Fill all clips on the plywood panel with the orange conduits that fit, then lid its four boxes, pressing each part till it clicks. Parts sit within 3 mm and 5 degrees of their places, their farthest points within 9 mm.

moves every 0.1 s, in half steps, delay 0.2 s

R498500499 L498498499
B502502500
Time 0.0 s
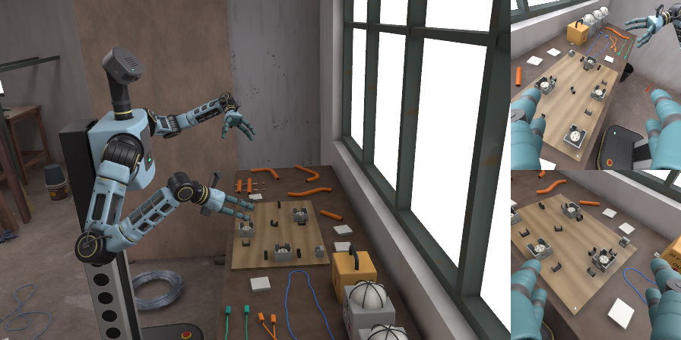C520 R475643553562560551569489429112t519434631i519566631m481566631r481434631e377649512 L475619688523549416411475461112t519566631i519434631m481434631r481566631e390617733

B508506498
B517512496
B526518495
B534524494
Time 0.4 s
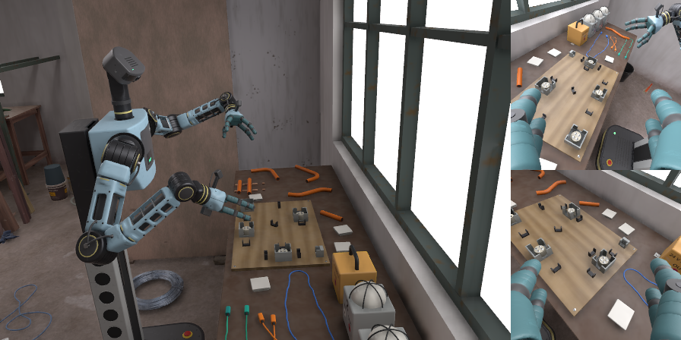C520 R477643554562560551569489428112t519434631i519566631m481566631r481434631e379649515 L478618689523549416411476462112t519566631i519434631m481434631r481566631e395617735

R505500507 B541529492
B547533491
B551536490
B554538490
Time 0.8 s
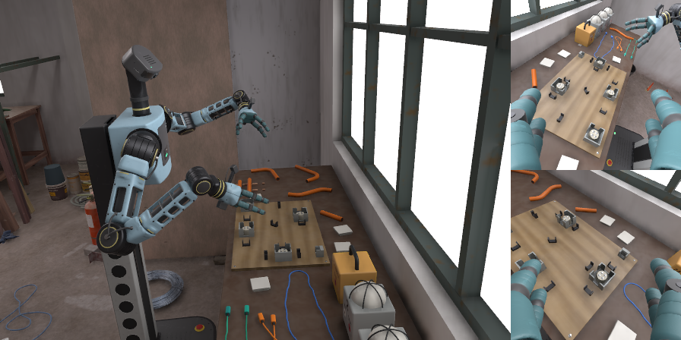C520 R492643566563560549567489427112t519434631i519566631m481566631r481434631e393649528 L496618701521549415410475464112t519566631i519434631m481434631r481566631e413617748

B556539489
B557540489
B556539489
B554538490
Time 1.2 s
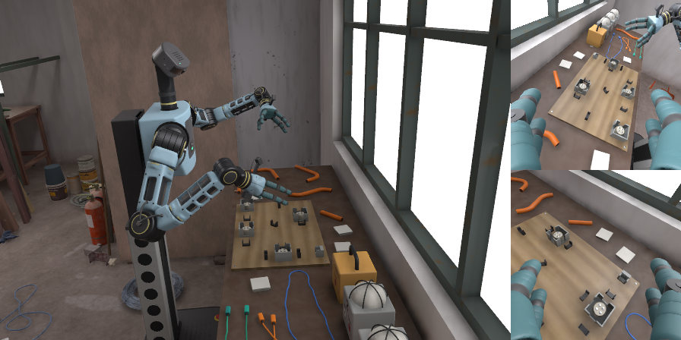C520 R513643581565560547565489425112t519434631i519566631m481566631r481434631e412649546 L521618716518549415409475466112t519566631i519434631m481434631r481566631e439617765

L494498498 B550535491
B545532492
B539527492
B532522493
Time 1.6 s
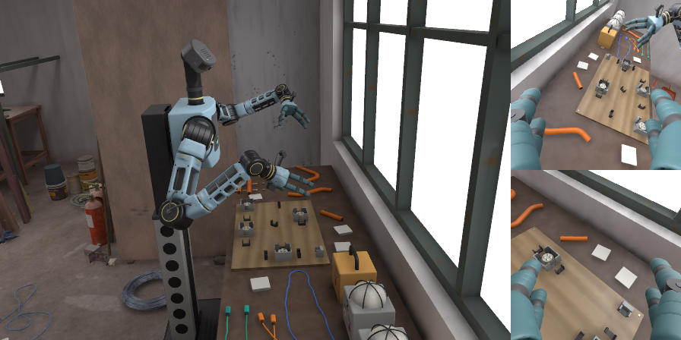C520 R532643595566560545563489423112t519434631i519566631m481566631r481434631e430649562 L544619730516549414408475469112t519566631i519434631m481434631r481566631e462617781

B524517495
B515511498
B507505499
hold
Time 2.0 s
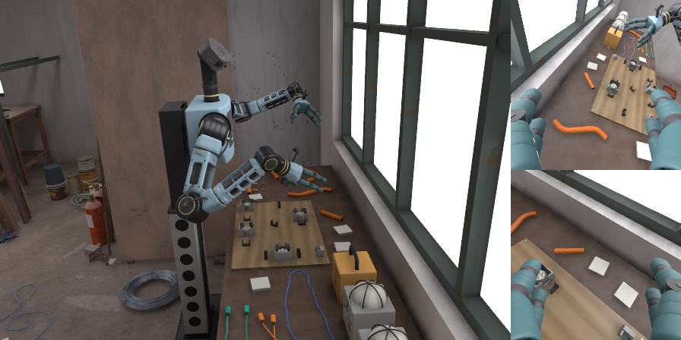C520 R542643601567560544562489422112t519434631i519566631m481566631r481434631e439649570 L556619736514549414408475470112t519566631i519434631m481434631r481566631e475617788

hold
hold
hold
hold
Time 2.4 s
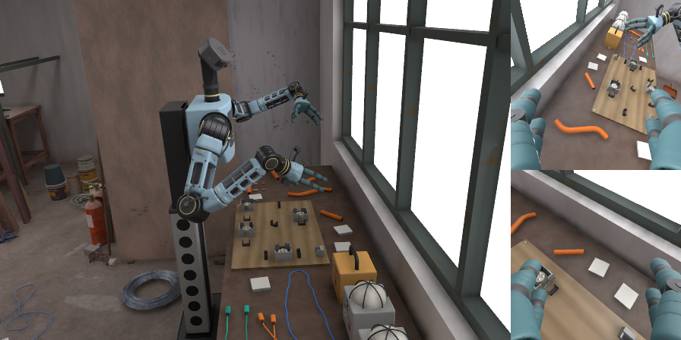C520 R541643600567560544562489422112t519434631i519566631m481566631r481434631e439649570 L555618735514549414408475470112t519566631i519434631m481434631r481566631e475617788

hold
hold
hold
Rt500511500i500490500m500490500r500510500 L501516508506498499500t500489500i500511500m500511500r500489500
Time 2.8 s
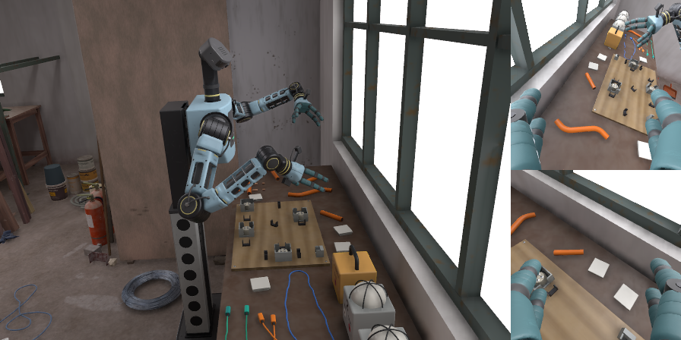C520 R542643601567560544562489422112t519434631i519566631m481566631r481434631e439649570 L556619735514549414408475470112t519566631i519434631m481434631r481566631e476617788

Rt500512500i500488500m500488500r500512500 L506536521513498500500t500488500i500512500m500512500r500488500
Rt500511500i500489500m500489500r500511500 L514560534521496499500t500489500i500511500m500511500r500489500
Rt500510499i500490499m500490499r500510499 L514576543526494500500t500489500i500511500m500511500r500489500
Rt500511500i500489500m500489500r500511500 L517588549530492501500t500489500i500511500m500511500r500489500
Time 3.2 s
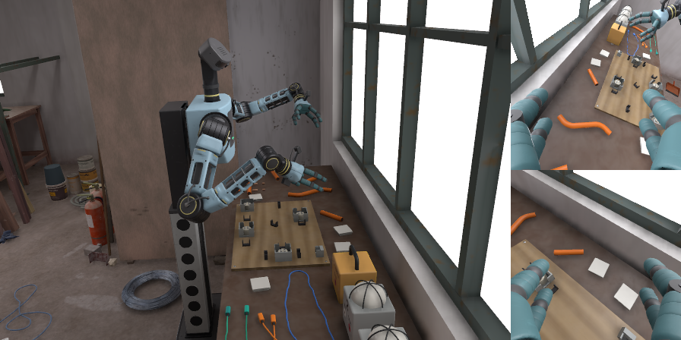C520 R542643601567560544562489422094t519446631i519555632m481555632r481445632e440649570 L557624738515554417408477468094t519555631i519444631m481444631r481556631e475617788

Rt500511500i500489500m500489500r500511500 L517594552533490501500t500489500i500511500m500511500r500489500
Rt500512500i500489500m500489500r500511500 L518596554533490501500t500489500i500511500m500511500r500489500
Rt500505500i500489500m500489500r500511500 L518596554534490502500t500489500i500511500m500511500r500489500
Rt500505500i500496500m500496500r500504500 L520596555534490502500t500489500i500511500m500511500r500489500
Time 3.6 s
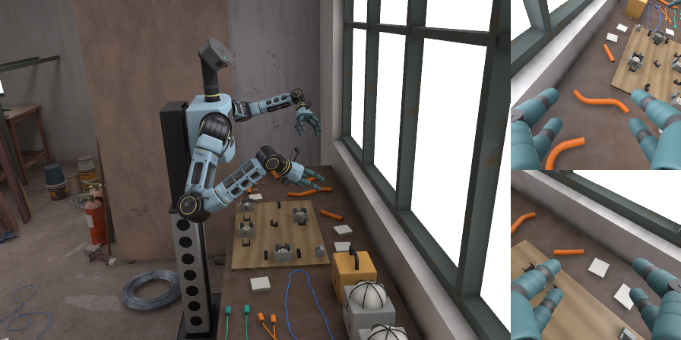C520 R542643601567560544562489422069t519458631i519544631m481544631r481456631e439649570 L560640748519568429410483460070t519542631i519456631m481456631r481544631e475617788

Rt500503500i500496500m500496500r500504500 L520598555536490503500t500495500i500511500m500511500r500489500
Rt500504499i500495499m500495499r500505499 L518598554535488505500t500495500i500505500m500505500r500495500
Rt500512498i500482497m500482497r500518497 L520598552535488505500t500496500i500505500m500505500r500495500
Rt500505499i500494499m500494499r500506499 L518596551532488505500t500495499i500506499m500506499r500494499
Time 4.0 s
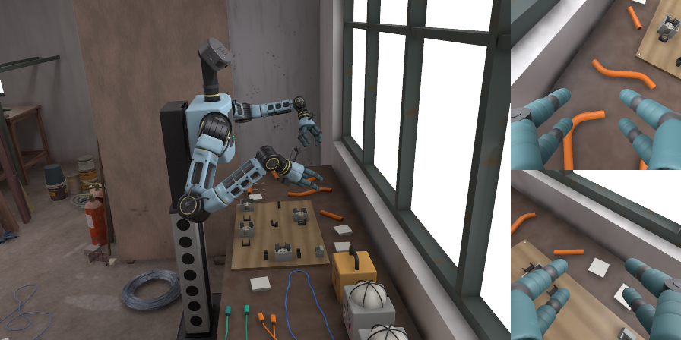C520 R542643601567560544562489422057t519464631i519537631m481537631r481463631e440649570 L564658758521581445413490452049t519532631i519468632m481468632r481532632e476619787

Rt500498500i500502500m500502500r500498500 L518596548532488505500t500489497i500517496m500517496r500483496
Rt500494501 L516594541527488504500t500500499i500501500m500501500r500499500
Ri500506501m500506501r500494501 L514590534523490503500t500502500
L508576522516492503500
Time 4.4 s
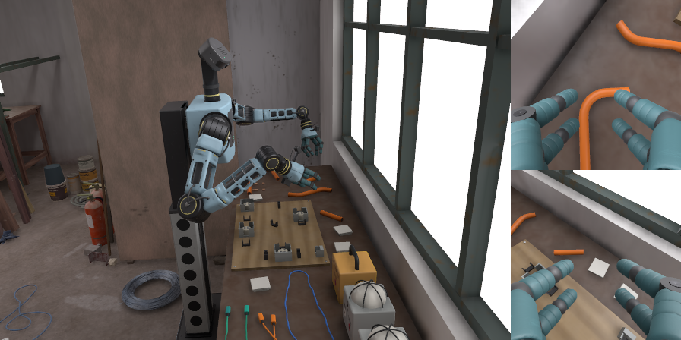C520 R542643601567560544562489422050t519466630i519533631m481533631r481467631e439649570 L568675767522590462417497445030t519524630i519478630m481478630r481522630e479623785

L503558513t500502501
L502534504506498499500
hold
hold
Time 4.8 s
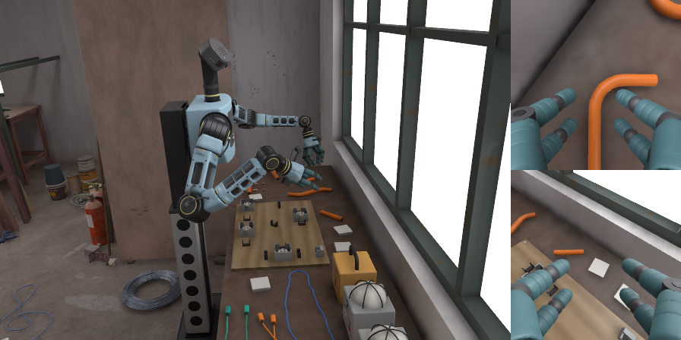C520 R542643601567560544562489422054t519465631i519535631m481535631r481465631e439649570 L569687770521593469418499442042t519529631i519471631m481471631r481529631e481626782

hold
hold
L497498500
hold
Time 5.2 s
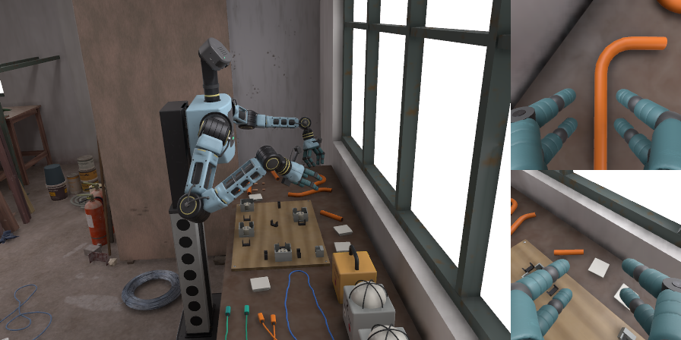C520 R542643601567560544562489422054t519465631i519535631m481535631r481465631e439649570 L569687770522593469418500442042t519529631i519471631m481471631r481529631e482626782

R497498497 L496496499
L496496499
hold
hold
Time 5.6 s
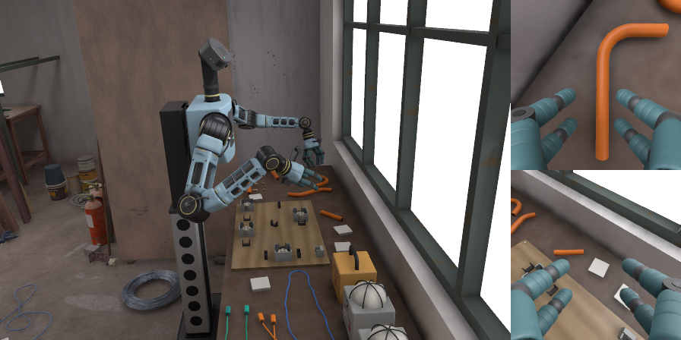C520 R542643601567560544562489422054t519465631i519535631m481535631r481465631e439649570 L569687770522593469418500442042t519529631i519471631m481471631r481529631e481626782

hold
L508498481497500497500t500497500i500505499m500505499r500495499
L517498463494500495500t500489497i500517495m500517495r500483495
L529500439489500494500t500495499i500508498m500508498r500492498
L536500426486500491500t500488496i500519494m500519494r500481494
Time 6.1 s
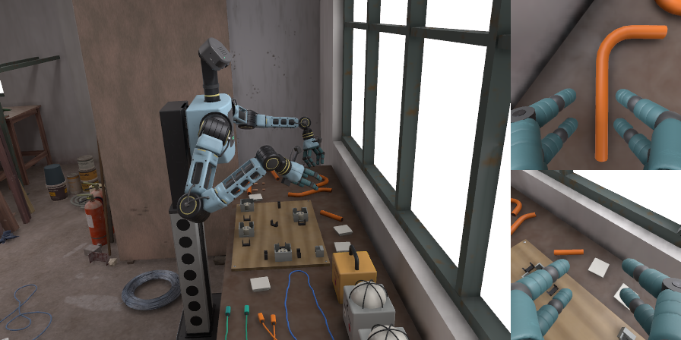C520 R542642601567560544562489422054t519465631i519535631m481535631r481465631e439649570 L570687768523592468418500442034t519525631i519476630m481476630r481524630e482626782

L539506421486500489500t500504501i500493502m500493502r500507502
L535516428488500490500t500505502
L523530452491500492500
L512538476
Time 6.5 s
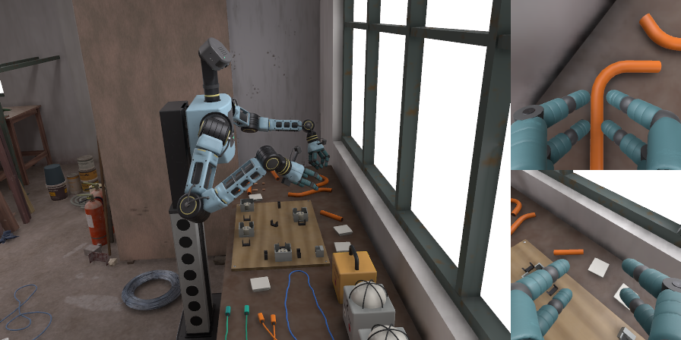C520 R542643601567560544562489422054t519465631i519535631m481535631r481465631e439649570 L577688755527588461418500442026t519523630i519480630m481480630r481520630e486630777

L501538493
L497532497
L497520500
hold
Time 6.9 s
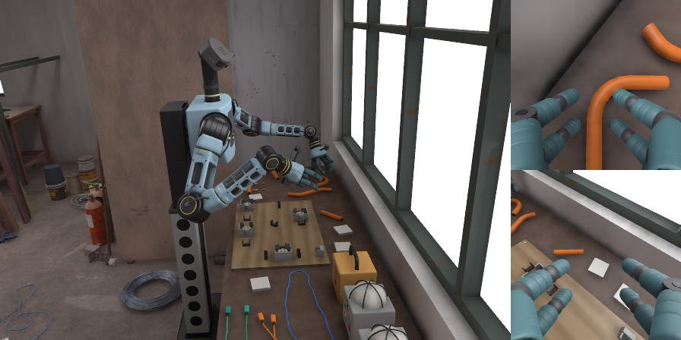C520 R542643601567560544562489422054t519465631i519535631m481535631r481465631e439649570 L578695752529587459418500442035t519525631i519475631m481475631r481525631e487633774

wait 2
L497500500
L497504500
L497508500
L498510499
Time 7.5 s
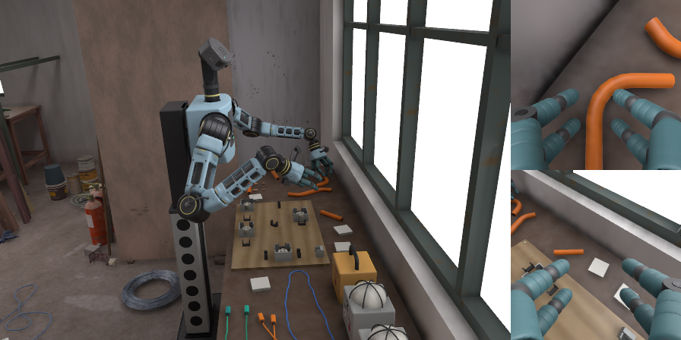C520 R542643601567560544562489422054t519465631i519535631m481535631r481465631e439649570 L578696752529587459418500442035t519525631i519475631m481475631r481525631e487634774

L498512499
L498512499
L497512500
L497512500
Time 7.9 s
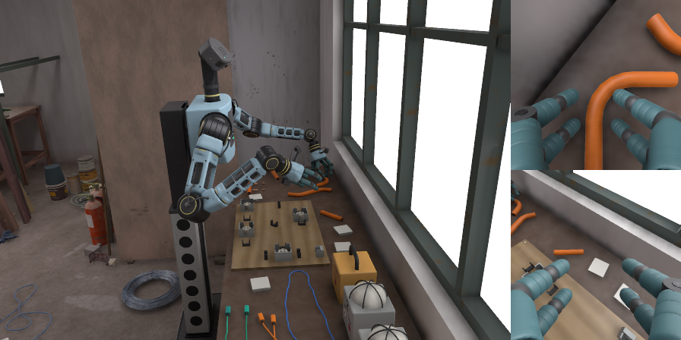C520 R542643601567560544562489422054t519465631i519535631m481535631r481465631e439649570 L578698752529587459418500442035t519525631i519475631m481475631r481525631e488634773

L497512500
L498498499
hold
Lm500500501r500501501
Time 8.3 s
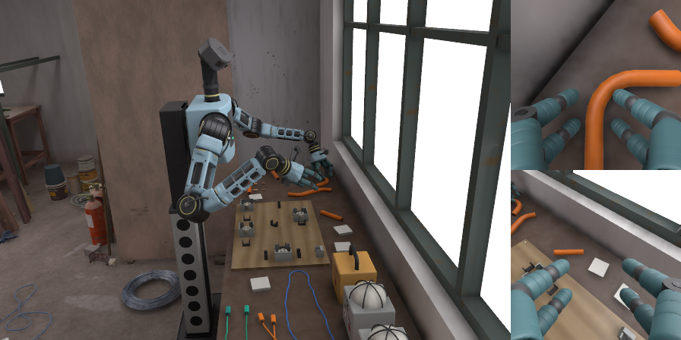C520 R541642600567560544562489422054t519465631i519535631m481535631r481465631e439649570 L578699752529586459418500442035t519525631i519475631m481474631r481525630e488635772

hold
hold
hold
L497494500
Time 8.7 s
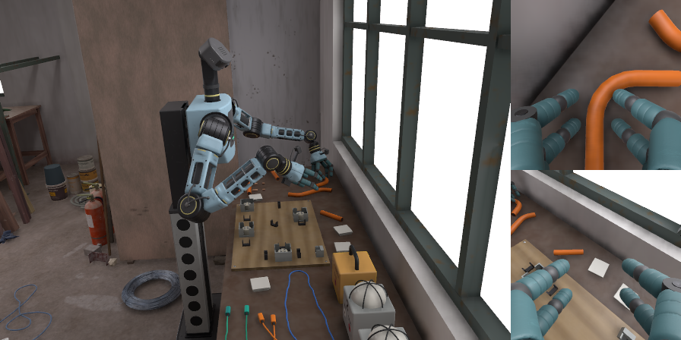C520 R542643601567560544562489422054t519465631i519535631m481535631r481465631e439649570 L579699752529587459418500442035t519525631i519475631m481475631r481526631e488634773

L497490500
hold
hold
hold
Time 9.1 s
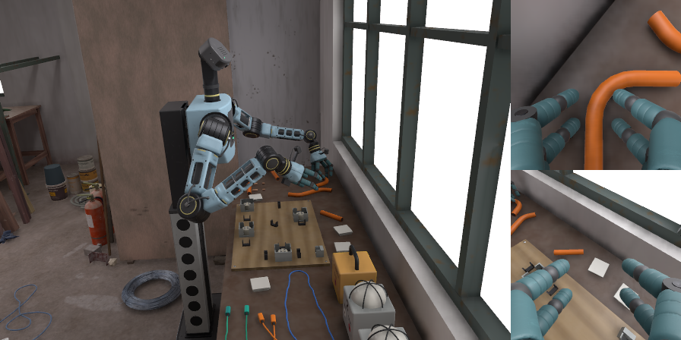C520 R542643601567560544562489422054t519465631i519535631m481535631r481465631e439649570 L578698752529587459418500442035t519525631i519475631m481474632r481526631e488634773

hold
Lm500508501r500492501
Lm500515496r500485496
Lm500515496r500485496
Lm500515495r500485495
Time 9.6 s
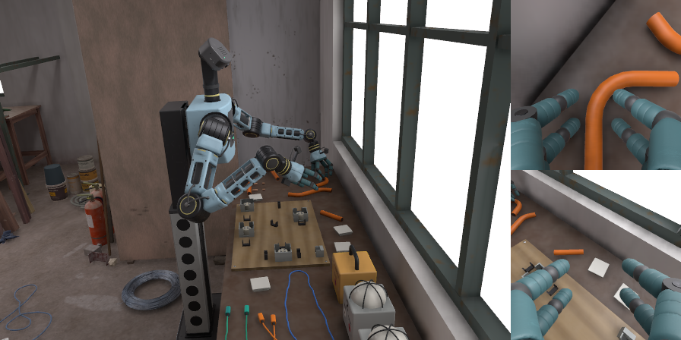C520 R542643601567560544562489422054t519465631i519535631m481535631r481465631e439649570 L578698752529587459418500442035t519525631i519475631m481477632r481523632e488634773

Lm500514494r500486494
Lm500514494r500486494
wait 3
L497474497500498500500
L493450492500496500500
L480428471500490500500
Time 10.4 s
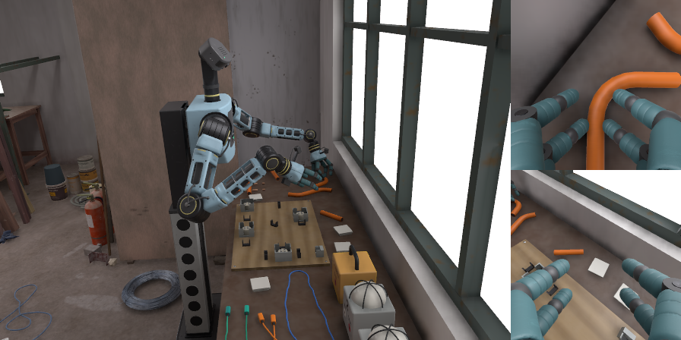C520 R542643601567560544562489422054t519465631i519535631m481535631r481465631e439649570 L578698752529587459418500442035t519525631i519475631m481485630r481515629e487634773

L460426444502482501500
L441442417502472501500
L428464398499466502500
L421482387499462502500
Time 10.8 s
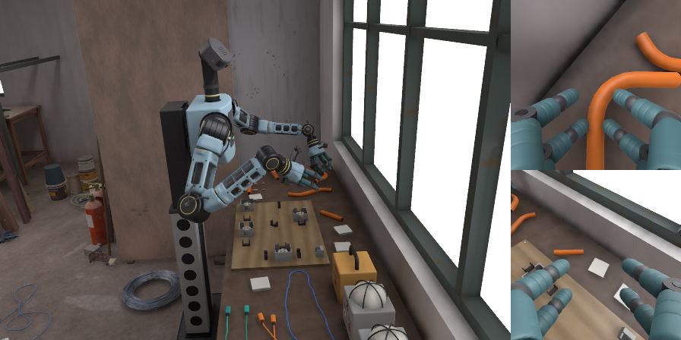C520 R542643601567560544562489422054t519465631i519535631m481535631r481465631e439649570 L575687746532587462423500436035t519525631i519475631m481485630r481515629e481630780

L421492385497462503500e465516502
L421498385497462503500
L421500385499462502500
L421498385499460502500
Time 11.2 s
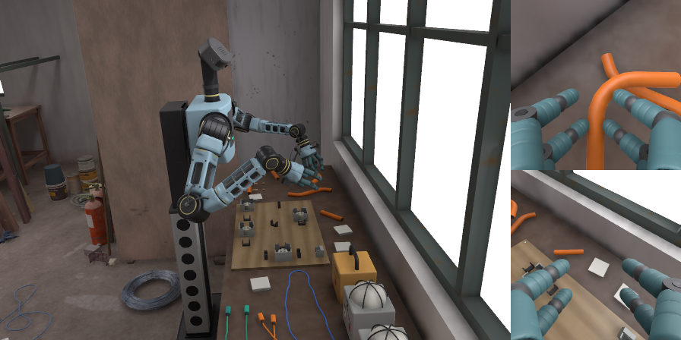C520 R542643601567560544562489422054t519465631i519535631m481535631r481465631e439649570 L562684728538588471439500421035t519525631i519475631m481485630r481515629e474631782

L423496386499460502500
L423496386497460500500
L424496387499460502500
L425496386497462500500e552534439
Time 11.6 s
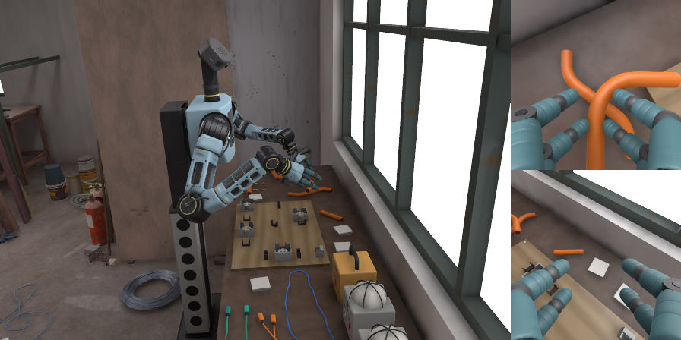C520 R542643600567560544562489422054t519465631i519535631m481535631r481465631e440649570 L548684708543588480459499409035t519526631i519475631m481485630r481515629e473641774

L426496388499462502500e612484457
L428498395499462502500e646454456
L429500407500464503500e636460430
L441502424500470503500e599480423
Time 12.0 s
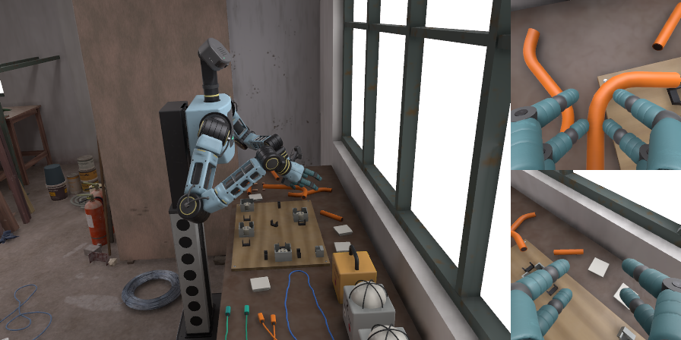C520 R542642600567560544562489422054t519465631i519535631m481535631r481465631e440649570 L535683688547588489482498402035t519526631i519474631m481485629r481515629e487643764

L454500439500478503500e561496428
L472500465499486502500e532500454
hold
hold
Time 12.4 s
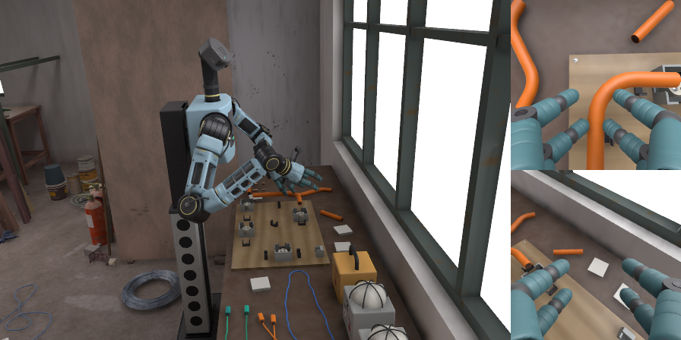C520 R542643600567560544562489422054t519465631i519535631m481535631r481465631e439649570 L525683675548588498499498400035t519526631i519474631m481485629r481515629e500641751

hold
hold
hold
hold
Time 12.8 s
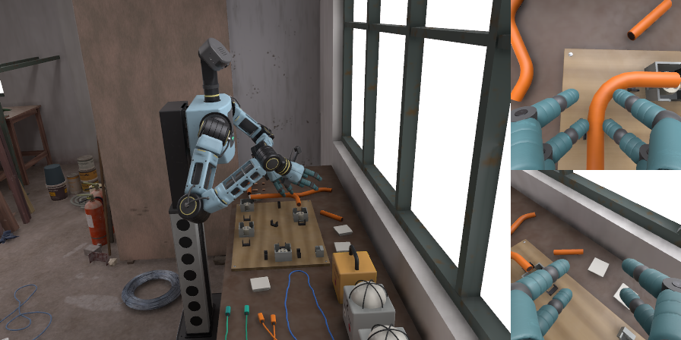C520 R542643600567560544562489422054t519465631i519535631m481535631r481465631e440649570 L525683674547588498501497400035t519526631i519474631m481485629r481515629e501641751

hold
L499500502
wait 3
L499510504502500501500
L501520506
L501530506e502494504
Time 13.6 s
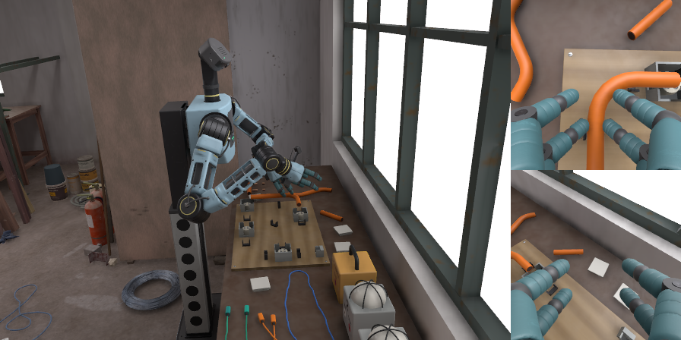C520 R542643600567560544562489422054t519465631i519535631m481535631r481465631e440649570 L525684674547588498501498400035t519526631i519474631m481485629r481515629e501641751

L500532503e507490503
L500532503e512488502
L499532502e510490500
L499528502e508492499
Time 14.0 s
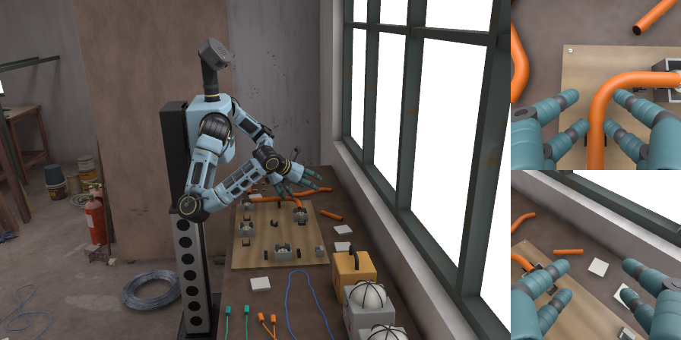C520 R542643600567560544562489422054t519465631i519535631m481535631r481465631e439649570 L525689674547588499501498400035t519526631i519474631m481485629r481515629e501640751

L499524502e508492499
L499524502e508494499
L499522502e507494498
L497526503e507494498
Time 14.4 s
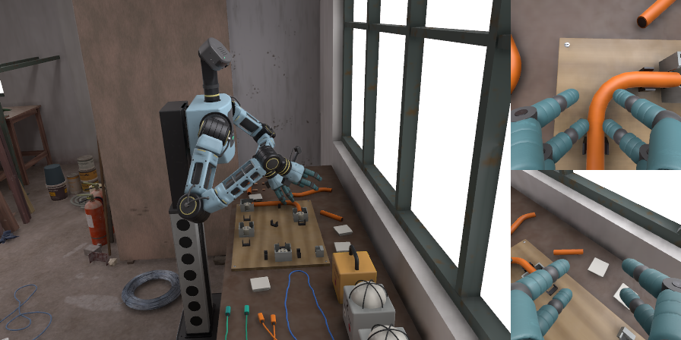C520 R542643600567560544562489422054t519465631i519535631m481535631r481465631e439649570 L525694674547588499501498400035t519526631i519474631m481485629r481515629e503639751

L497530503e505496497
L497530503
hold
hold
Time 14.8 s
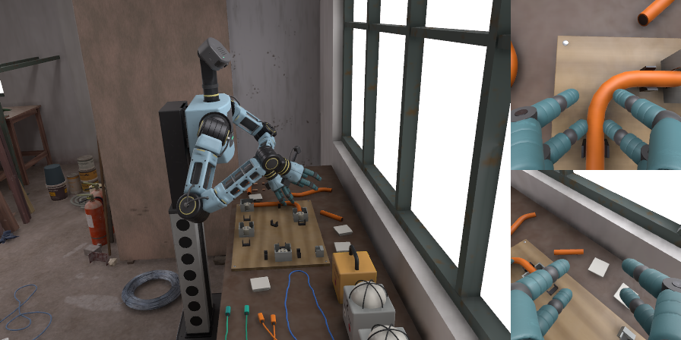C520 R541642600567560544562489422054t519465631i519535631m481535631r481465631e439648570 L525695674547588498501498400035t519526631i519474631m481485628r481514628e505637751

hold
R515510510499508502500t500505500i500495500m500495500r500505500 L497508503m500507498r500493498e508494496
R531524520499516504500 L497492503m500500501r500500501e518480497
R549540532498526509500t500505500i500495500m500495500r500505500 L497488503t500502500i500498500m500498500r500502500e522474495
R558548539498534509500i500495499m500495499r500505499 L497486503t500504500i500496500m500496500r500504500e521474496
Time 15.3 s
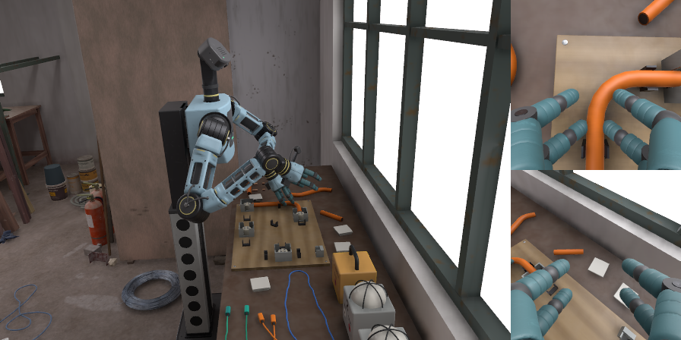C520 R543644601567560543560489421051t519467631i519534631m481534631r481466631e441649570 L525695674546589499501498400035t519526631i519474631m481484628r481515628e506636750

R559552545497540510500t500511498i500483496m500483496r500517496 L495470506498498499500i500497500e521470499
R556552548497544510500t500504499i500493499m500493499r500507499 L497452513498492499500m500496500r500503500e522466505
R553550548497544510500t500499501i500502501m500502501r500498501 L501444537500480500500m500493502r500507502e520456516
R550542556500542510500t500495501e579512520 L505450561501468498500m500492502r500508502e517448527
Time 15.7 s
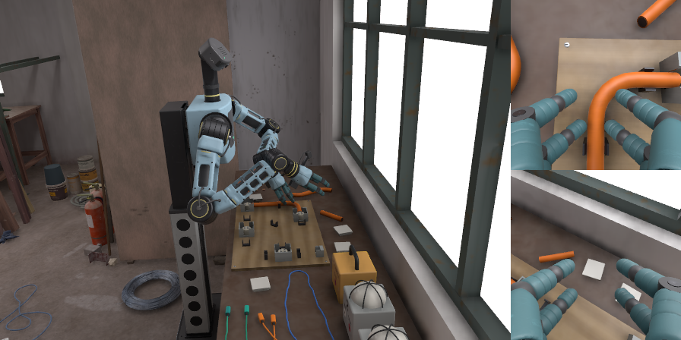C520 R553653607571565528544491410033t519475630i519523630m481523630r481477630e451653573 L525691675547588499501498400041t519529631i519472631m481481628r481519628e510631750

R543536561502540510500e615446428 L505466576501460498500m500493502r500508502e511450534
R537536556501540511500e652382373 L506480582501456498500e499462540
R529542537500544513500e663360388 L506490582502454501500m500497501e494466542
R526544521501546514500e646388451 L507492583502454501500r500502501e489468542
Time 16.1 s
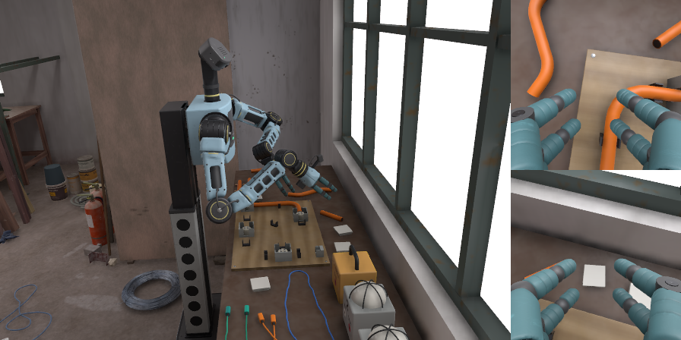C520 R562660617571570510521493402041t519471631i519528631m481528631r481472631e469648567 L526683685547588507520497402042t519529631i519472631m481474630r481526630e512623756

R522538523503548513500e616436506 L508494586503454500500e482474545
R519532534504546511500e594474543 L506492587501454498500
R516526541504544511500e578498563 L504494588501454498500
R513524544504542511500e567510573 L503494585501454498500
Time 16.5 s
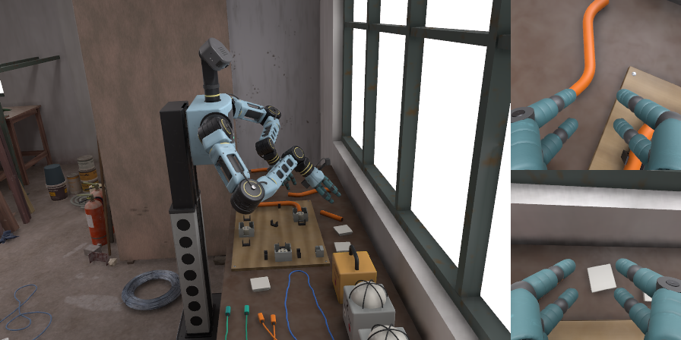C520 R567668622566575492494495400041t519471631i519529631m481529631r481471631e491634564 L528682699543588520546498411042t519529631i519471631m481472631r481529631e509618764

R512522546506542512500e556514577 L502494587503454500500
R510522544507542511500e551510577 L500494585503454500500
R509522543508542509500e548502575 L496494584502454501500
R509522543508542509500e546494571 L495494583502454501500
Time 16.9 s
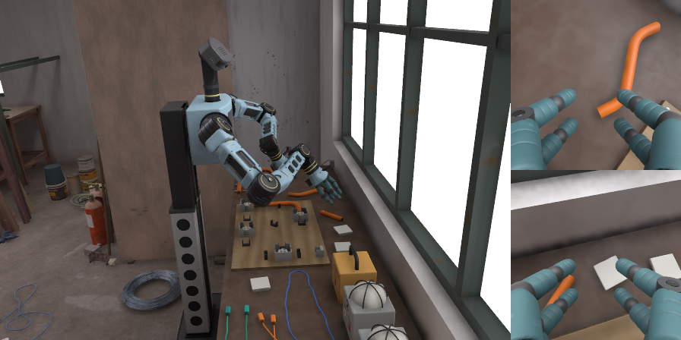C520 R570672629557579478469496405041t519471631i519529631m481529631r481471631e502636576 L529681715536588531568498427042t519529631i519471631m481472631r481529631e503616773

R509522543509542508500e541490570 L492492583503454500500
R509524543509542508500e539488570 L490492582503454500500
R509532540509540508500e533488568 L487492582503454500500
R507542539509538508500e525490564 L485492583501454498500
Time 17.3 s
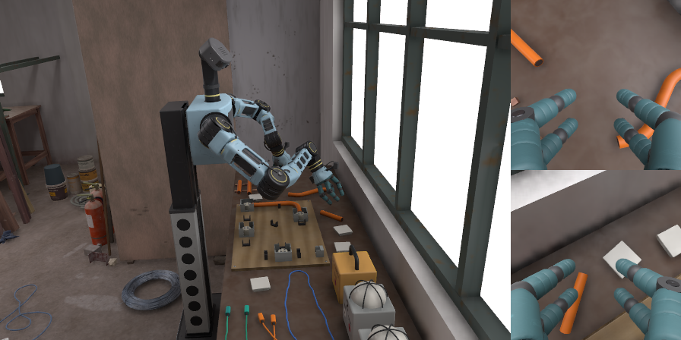C520 R572676636546583469445498416041t519471631i519529631m481529631r481471631e510635589 L528680730525588540586499448042t519529631i519471631m481472631r481529631e495613780

R504548527507528503500e519490546 L483492581501454498500
R500548516504516501500e511490527 L480494582502454501500
R499534504503506500500e507492511 L479494580502454501500
R498518499 L479492580502454501500
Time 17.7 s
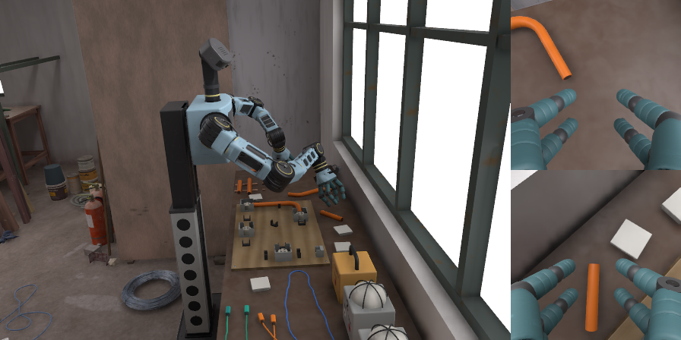C520 R573684643535586464429499430041t519471631i519529631m481529631r481471631e514633597 L525679745514588546597499474042t519529631i519471631m481472631r481529631e486609787

L476492581503454500500
L473492581503454500500
L470492581503454500500
L470492581502456501500
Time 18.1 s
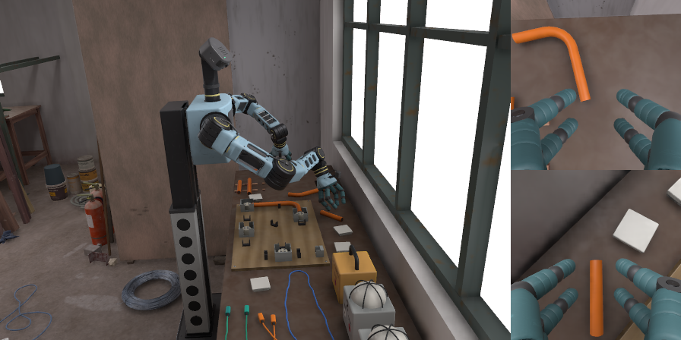C520 R573687643535587464428500431041t519471631i519529631m481529631r481471631e514632598 L521678759500587548600499502042t519529631i519471631m481472631r481529631e477604791

L469492580502456501500
L469492580502454501500
L466492580502454501500
L466492580502454501500
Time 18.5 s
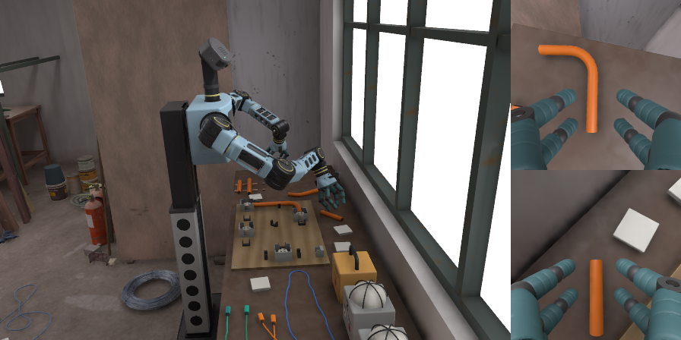C520 R573687643535587464428500430041t519471631i519529631m481529631r481471631e514632598 L516677774486587547596500528042t519529631i519471631m481472631r481529631e468600794

L467492579502456501500
L468492574502458501500
L474494561502466501500
L479494545501474498500
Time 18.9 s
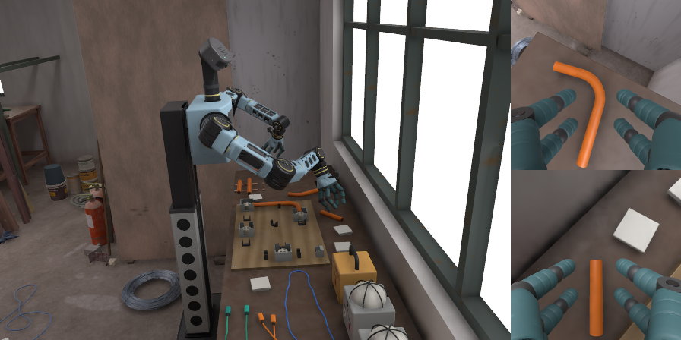C520 R573687643535587464428500430041t519471631i519529631m481529631r481471631e514632598 L511676788473587542584500554042t519529631i519471631m481472631r481529631e461597795

L487496526501486498500
hold
hold
hold
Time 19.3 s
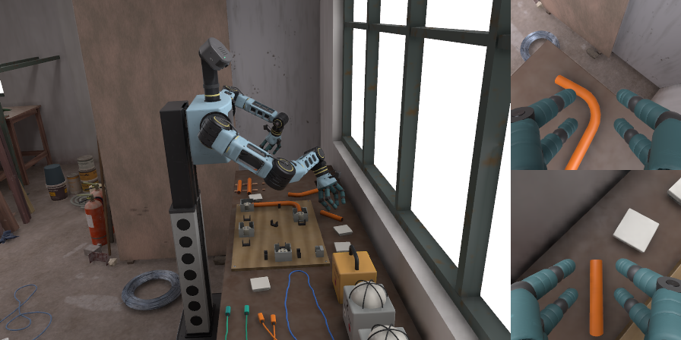C520 R573687643535587464428500430041t519471631i519529631m481529631r481471631e514632597 L507675796468587537576500565042t519529631i519471631m481472631r481529631e458595795

hold
hold
L498498496
L499498494
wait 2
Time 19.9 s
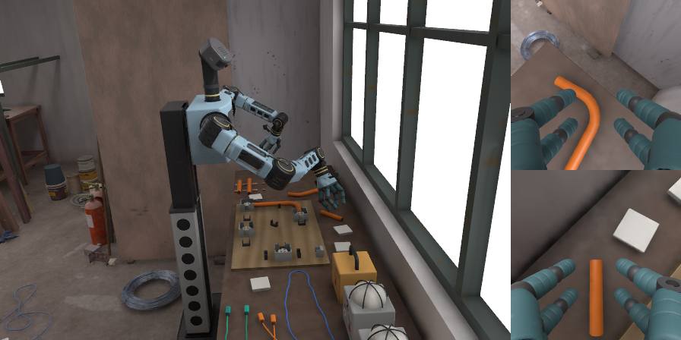C520 R573687643535587464428500430041t519471631i519529631m481529631r481471631e514632598 L507675796468587538576500565042t519529631i519471631m481472631r481529631e458595795

hold
R498514499t500503500i500497500m500497500r500503500e505496504
R497532497t500506499i500490498m500490498r500510498e506492505
R497542497t500503500i500497500m500497500r500503500e509490508
R498542499t500509498i500486496m500486496r500514496e508490509
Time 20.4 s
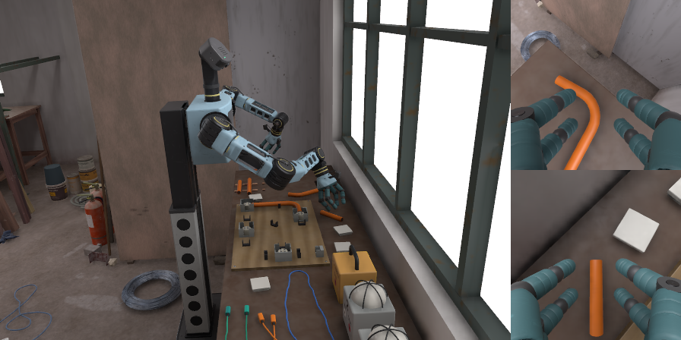C520 R573689643535587464428500430039t519472631i519528631m481528631r481472631e514632598 L507675795468587538576500565042t519529631i519471631m481472631r481529631e459595795

R498536499t500499501i500502501m500502501r500498501e508492509
R498528499e505494509
R498516496e503496505
hold
